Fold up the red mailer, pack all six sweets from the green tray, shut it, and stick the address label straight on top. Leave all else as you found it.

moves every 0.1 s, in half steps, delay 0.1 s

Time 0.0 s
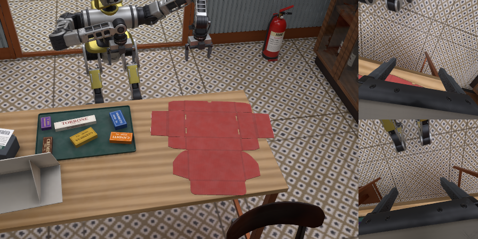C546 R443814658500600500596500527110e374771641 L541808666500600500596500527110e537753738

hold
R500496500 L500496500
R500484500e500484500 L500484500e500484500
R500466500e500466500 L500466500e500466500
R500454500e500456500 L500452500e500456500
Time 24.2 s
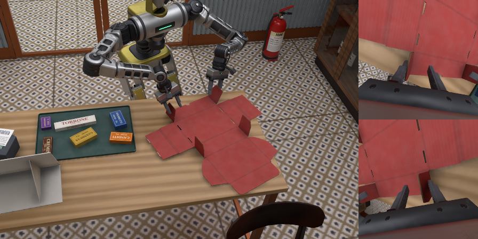C546 R513828589537593493419529448050e423760584 L562828621491593464420472448050e598801702

R544508528512500482500 L455508470488500518500
R536516525515500476500 L462516475483500523500
R529522520513500476500 L471524482485500522500
R520530513508500485500e506520499 L480530487490500514500
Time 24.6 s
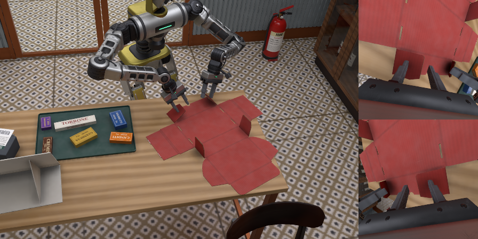C546 R523830596549587501424543451050e428763582 L552830615480587456424458451050e595805699

R516534510 L484534490
R509528505 L491528495
R504510499500500500540 L494510501
R508468487502500500540 L489466512
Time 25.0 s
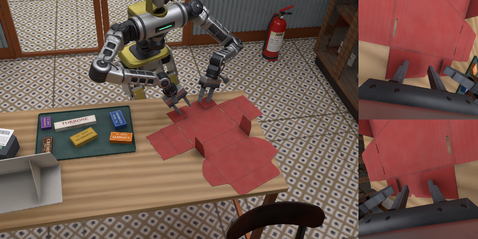C546 R526835598552585502426547452050e430767582 L550835613477585453426453452050e593809701

R514432470503502504540 L482426529504500499460
R527430464513518506511 L485424549512500488460
R545450472523538509500 L489452568523502475465
R556482478536556513500e568482495 L495488581533502459500e508450456
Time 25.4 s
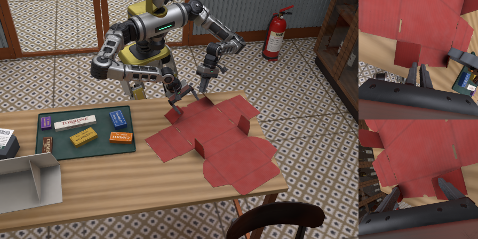C546 R531823592550587504420547463100e432762582 L546823621482589458423461450009e595805698

R558506484543570518500 L508510586540502452500e512432454
R561520486547574520500 L544518571533502461500e529422494
R565524487547574520500 L571518549521500477500e537436535
R567524489545574520500 L554512525e523468535
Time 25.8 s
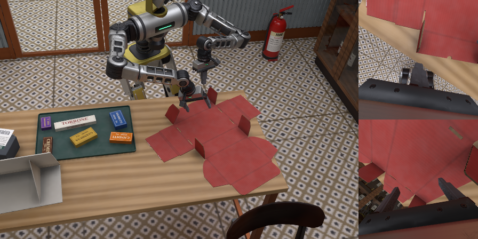C546 R544824588541591510410538522100e448760581 L552824637509598480416497446000e598791692

R565524489545576520500 L519504507504500497500
R565524487547576520500
R561522487543570518500
R539512493526542511500
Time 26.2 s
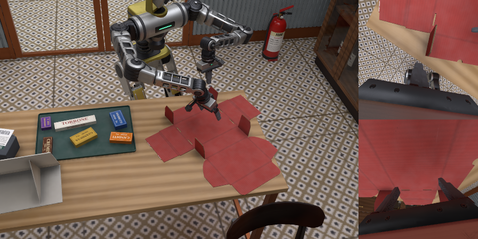C546 R558830586535591521436507576100e467765585 L556825638511598483416500446000e601787696

R514504496508514503500
R500500498
hold
R497504496 L498502498
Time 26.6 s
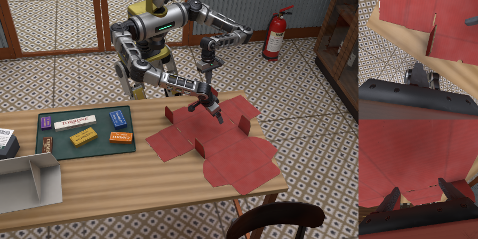C546 R561831585535591524445499584100e473768587 L556825638511598483416500446000e601787696

R490532487500496498500 L488514484500496500500
R483560480500494500500 L478526471500494500500
R488560484500496500500 L483520476500496500500
R495542495 L495506491
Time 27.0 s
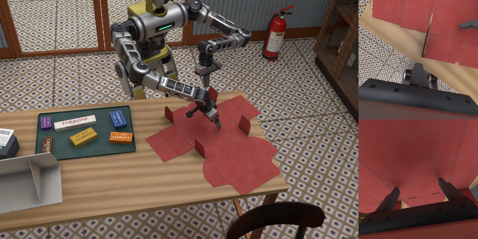C546 R559837583535591524443499582100e472772587 L554828635512598483417500444000e599789692

R498522500 L510500486
R498522502 L518500473
L518492473
L513484480
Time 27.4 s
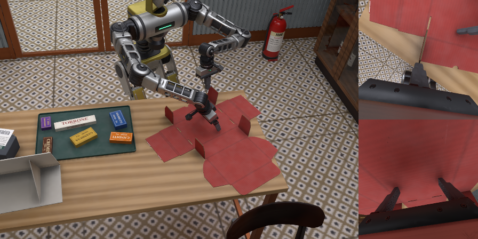C546 R559840582536590525443500582100e472774587 L555829631512598483418500443000e599789691

L515480480
L519480475
L524480468
L527480464
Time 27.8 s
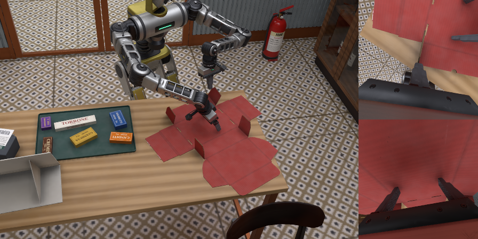C546 R559840582536590525444500583099e472774587 L558824627512598484418500443000e599787689

L529484460
L532490455
L534496455
L534504455
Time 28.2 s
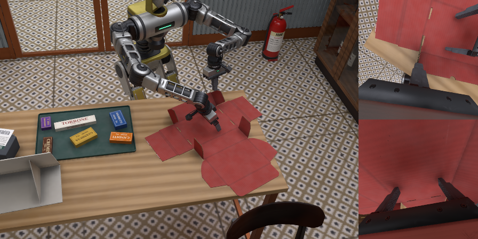C546 R559840581536590524444500583099e472774587 L563820620512598484418500443000e598784686

L532512457
L532518457
L531524459
R495516507498498502460 L527528464
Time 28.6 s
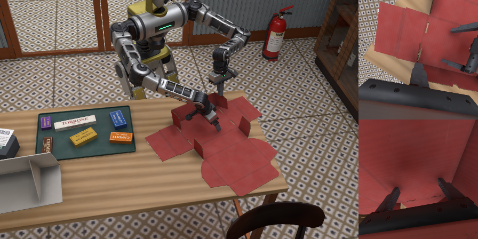C546 R559840581536590524444500583099e472774587 L569820611512598483418500443000e596782682

R493480509498498502460 L517522479
R491440511498498502460 L507518493
R493404511498500500470 L502516502
R488400518
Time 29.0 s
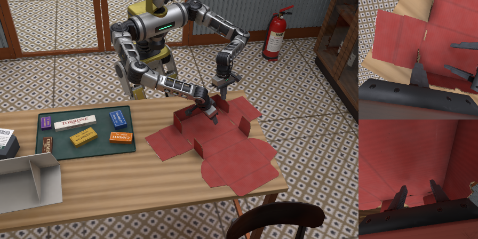C546 R558832583535591524443500582059e470770586 L573822606512598483418500443000e595782680

R476418532500500502500
R463442552499500504500
R450480563497500506500
R450516563497498506500
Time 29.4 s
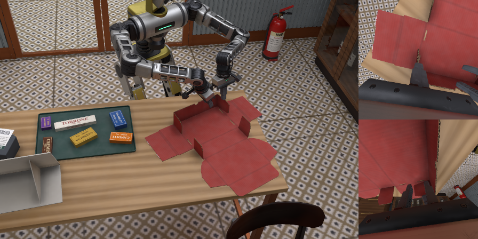C546 R552816592533592522443500582030e463759584 L573822606512598482418500443000e595782680

R468558543
R488580518500500502470
R497560505
R500526498
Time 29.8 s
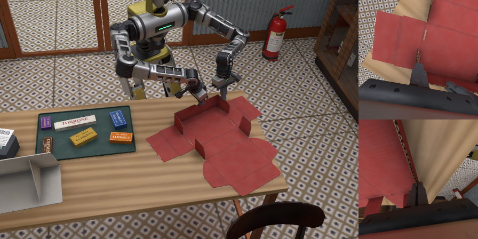C546 R546826600531593521443500582003e459760583 L573822606512598482418500443000e595782680

hold
hold
hold
L500506502502500502540
L509472493502498502540
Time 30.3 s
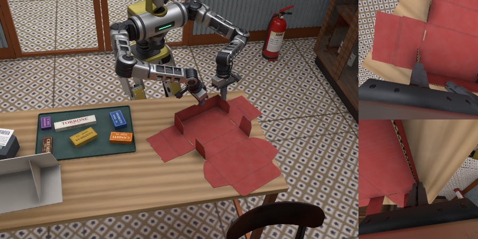C546 R546826600532592521443501582002e458760583 L573822606512598482418500443000e595783680

R498526502 L524436481498490502540
R509526519 L535444473491464507540
R521526535 L545480472486436512540
R531526550503496504500 L554506470482422515519
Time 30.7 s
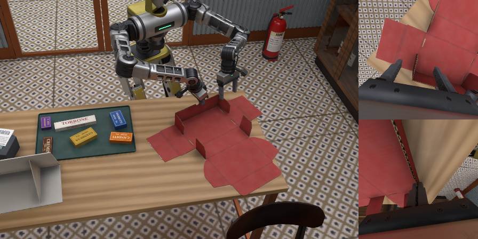C546 R547826601533592520444502583002e459760583 L578813602512597481430494429094e594778678

R531526552 L558512470480420515500
R530526552 L558514470480422515500
R527526549 L560514469480422515500
R515526536 L561516471480422515500
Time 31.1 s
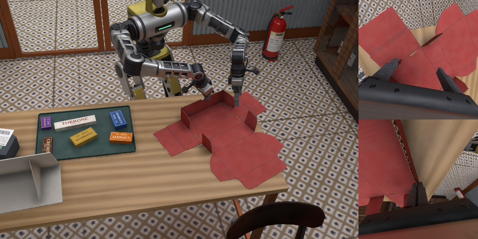C546 R554826610533592520443503582003e467759585 L590814595514596474483477404100e594781678

R505526520 L561516471480420515500
R499526510505496505500 L558514470478420515500
L555514472480426515500e490500485
L536510483489454508500
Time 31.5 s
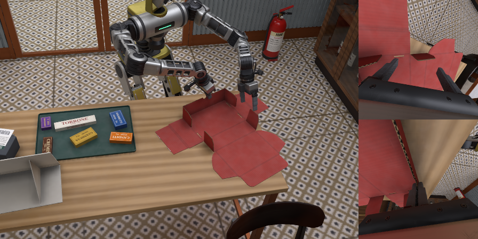C546 R556826612533592520443503582003e469759586 L603817589520593470543464417100e592783676

hold
hold
L502502500
hold
hold
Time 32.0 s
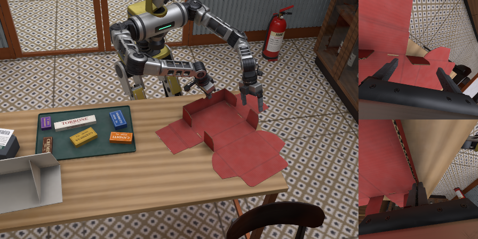C546 R556826612533592520443503582003e469759586 L606818588522593470554463424100e591783675

L502504500
L504504499
L504504499
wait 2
R503522504 L507530489
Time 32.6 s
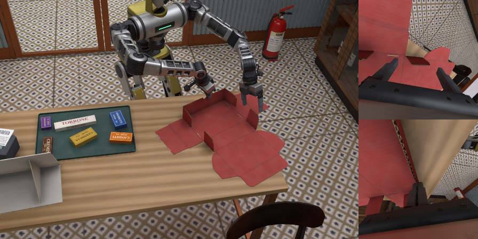C546 R556826612533592520443503582003e469759586 L606818588522593470553462424100e591783675

R506518497 L511560476500502502500
R509512491503498504500 L512572472
R509508489 L511562476
R507508491500500502500 L498538498
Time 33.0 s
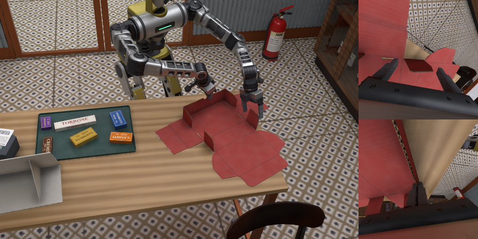C546 R556826612531592521443500582002e470760586 L608828584521593470553463424100e587786672

L483512521
L483492527500500500500
L485488524505500503500
L485486522507500505500
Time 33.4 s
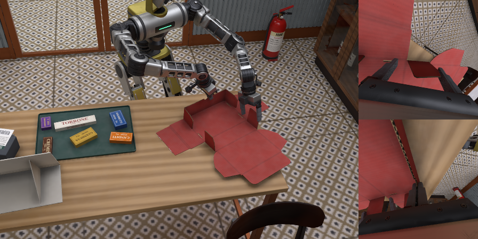C546 R557826611531592522442500582002e471760586 L606831586522593469553462424100e589789674

L483482525509500507500
L478478529516502510500
L473474536520502513500
L469474541527500518500
